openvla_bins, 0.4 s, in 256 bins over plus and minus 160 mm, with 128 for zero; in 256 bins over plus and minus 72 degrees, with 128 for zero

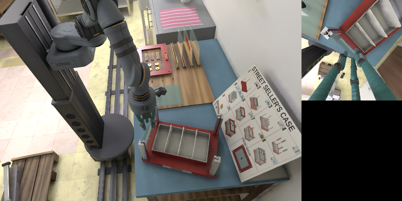R -12 103 840, 11 63 77, 95 15 -26, 28. Base. Camera 875, -10 -62 -77

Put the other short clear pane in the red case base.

123 94 88 128 128 128 56 128 128 128
